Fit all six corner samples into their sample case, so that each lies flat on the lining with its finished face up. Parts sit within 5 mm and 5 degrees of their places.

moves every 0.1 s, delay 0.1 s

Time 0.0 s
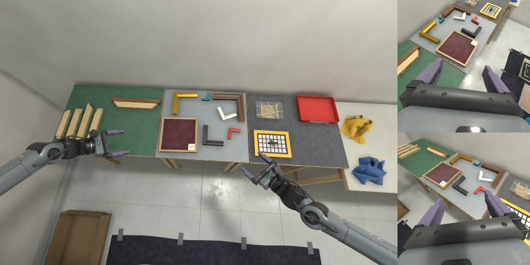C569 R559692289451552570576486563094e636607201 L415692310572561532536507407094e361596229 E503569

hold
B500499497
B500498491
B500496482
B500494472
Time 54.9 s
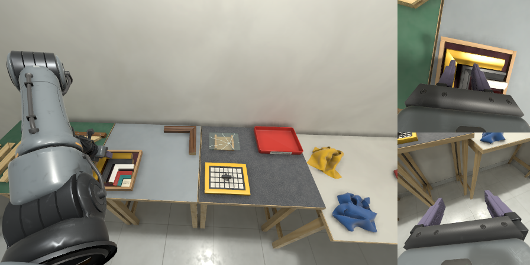C548 R576698207536552577593486466094e539613096 L381688374500592539600500500039e404554342 E563549

L555498524
L555498525
L555498524
L555498524
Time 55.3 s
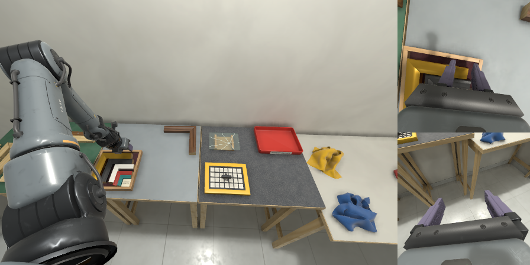C548 R576698207536552577593486466094e539613096 L406688385500592539600500500039e406549342 E563549

L555498524499500500500
L555498524
L555498524
L554498524
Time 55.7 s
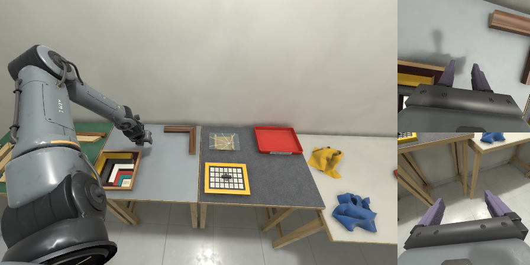C548 R576698207536552577593486466094e539613096 L430687396500592538600500500039e407553343 E563549

L554498524
L554498524
L555498524
L555498524
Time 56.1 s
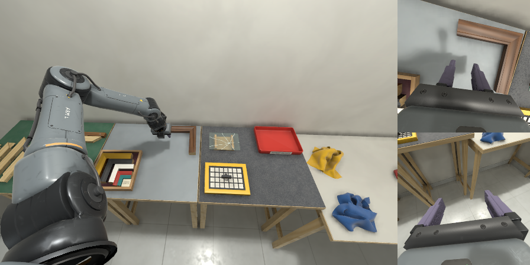C548 R576698207536552577593486466094e539613096 L455686407500592538600500500039e409568347 E563549

L554498524
L552498523e536546505
L550499522e545537505
L543498518
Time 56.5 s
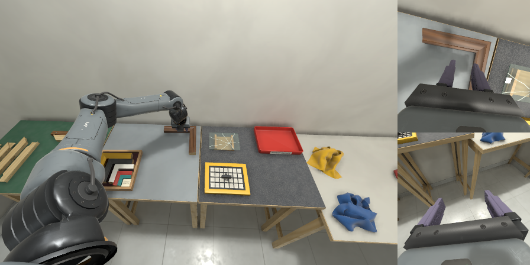C548 R576698207536552577593486466094e539613096 L479685418500593538600500500039e421590350 E563549

L530499512
L515500507
L505500503
hold
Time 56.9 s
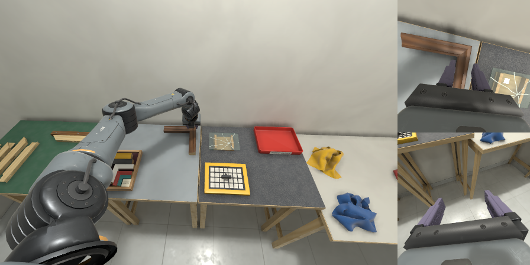C548 R576698207536552577593486466094e539613096 L490685422500593538600500500039e435598350 E563549

hold
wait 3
L499500501
hold
hold
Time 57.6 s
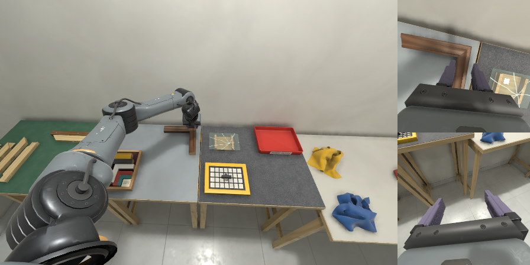C548 R576698207536552577593486466094e539613096 L490684423500592538600500500039e435598350 E563549

hold
L500507500500500500519
L501515500
L501519500499500501500
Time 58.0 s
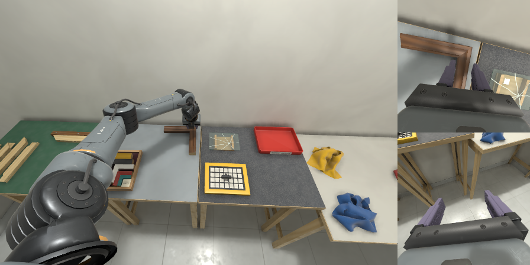C548 R576698207536552577593486466094e539613096 L490687423500592538600500500039e436599350 E563549

L501519500
L501519501
L499520500
L500516499
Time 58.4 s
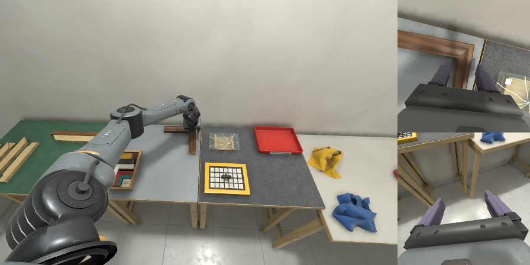C548 R576698207536552577593486466094e539613096 L490695423499593537600501500058e440603349 E563549

L500511499
L500506500
hold
hold
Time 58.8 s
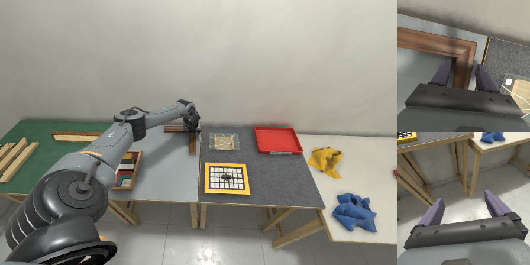C548 R576698207536552577593486466094e539613096 L490700423499593537600501500058e442605348 E563549

hold
L500500501500500500460
L500500501500500500460
L500500500500500500460
hold
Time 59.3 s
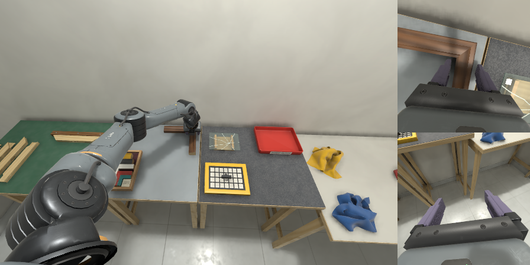C548 R576698207536552577593486466094e539613096 L490700423499593537600501500058e442605348 E563549

L500500500500500500460
L500499500500500500460
hold
hold
L500494500
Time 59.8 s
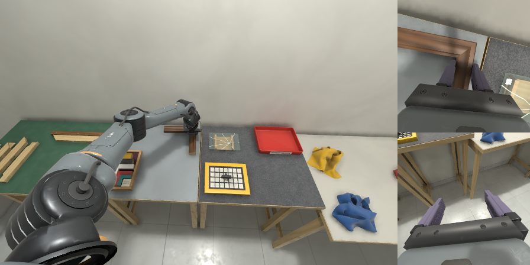C548 R576698207536552577593486466094e539613096 L490700423499593537600501500039e442605348 E563549

L500485500
L497474500
L493465499500499500500
L482468496500497500500
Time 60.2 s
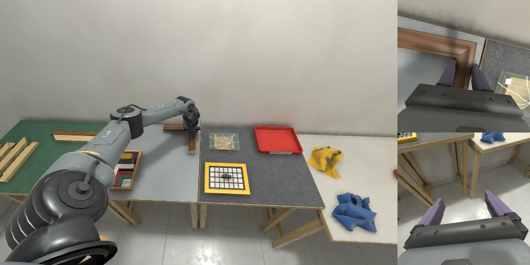C548 R576698207536552577593486466094e539613096 L490693423500593538600500500039e438602349 E563549

L467481492500494500500
L456493488500490500500
L451498487500486500500
L450499488499483500500
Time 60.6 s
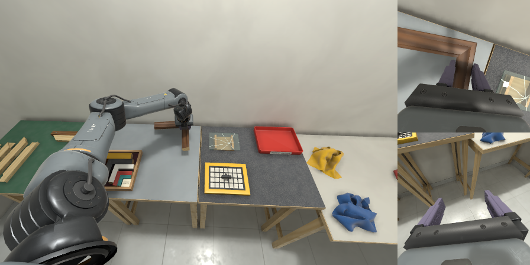C548 R576698207536552577593486466094e539613096 L476684419496593538600500510039e425593350 E563549

L451499488499480501500
L453500487500479501500
L455500487500479501500
L454499488500479501500
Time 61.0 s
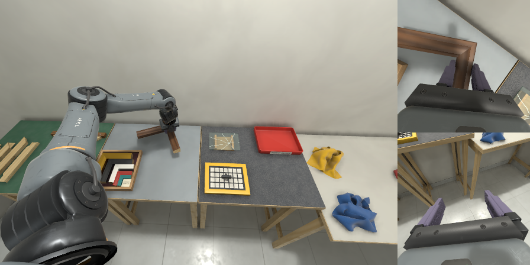C548 R576698207536552577593486466094e539613096 L455684413486593535592500539039e415582349 E563549

L454499488500479500500
L454499487500478500500
L454500487500478501500
L455500487500479501500
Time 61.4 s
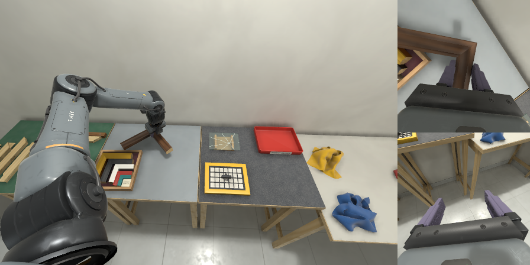C548 R576698207536552577593486466094e539613096 L434684408475593528574500567039e411573348 E563549

L455499487499479500500
L455499487499479500500
L455499487500479500500
L455499486500479501500
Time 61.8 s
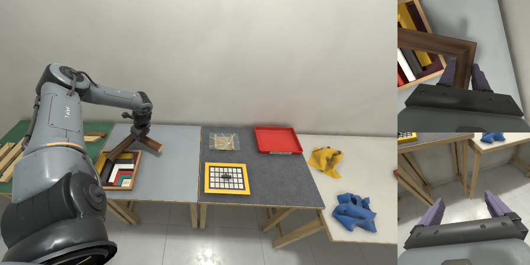C548 R576698207536552577593486466094e539613096 L414684402467593518548500587039e409566347 E563549

L454499486499479501500
L454499486500480500500
L452499486500482500500
L451501486499486501500
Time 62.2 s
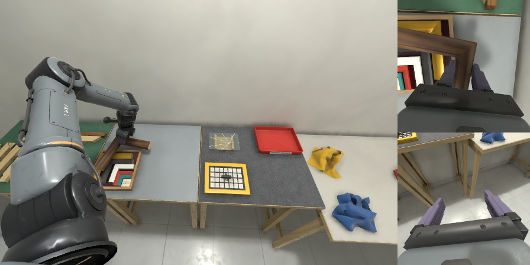C548 R576698207536552577593486466094e539613096 L394684395463593507518500598039e407561345 E563549

L451503486499490501500
L459505488500493500500
L471506492
L484505496
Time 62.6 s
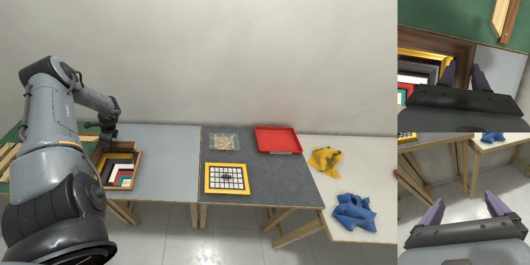C548 R576698207536552577593486466094e539613096 L373686389462593500500500600039e406560345 E563549

hold
L499500500
hold
hold
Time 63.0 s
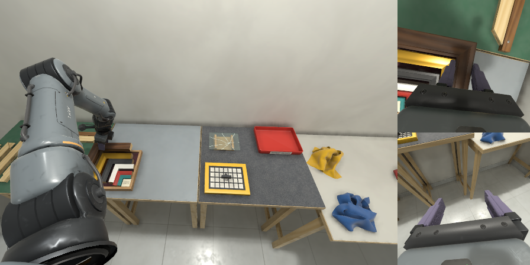C548 R576698207536552577593486466094e539613096 L369687388462593500500500600039e406561345 E563549

L501504500500500502500
L502508500501500503500
L502509499502500502500
L502506499502500502500
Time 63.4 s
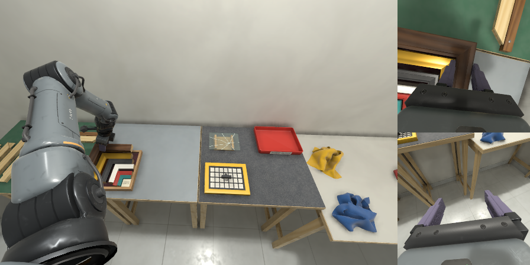C548 R576698207536552577593486466094e539613096 L369690388460592502500498600039e406563345 E563549

L505504497
L509502494500500501500
L511500493
L511500492
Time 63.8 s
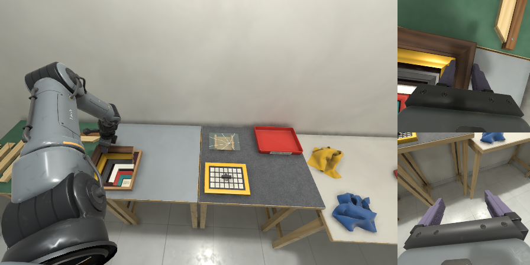C548 R576698207536552577593486466094e539613096 L372691386458591503500497600039e406564345 E563549

L511500492500500500500
L511500493
L509501494
L506502495
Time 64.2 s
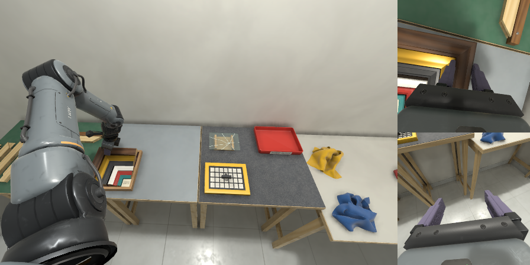C548 R576698207536552577593486466094e539613096 L377692383458591504500496600039e406562345 E563549

L505502495
L505502495
L504502496
L502502497501499500500
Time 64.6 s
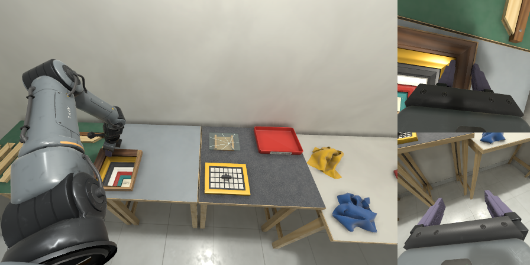C548 R576698207536552577593486466094e539613096 L378692382457590504501496600039e406562345 E563549

L501503498
L500503499
L500503499501499500500
L500503500
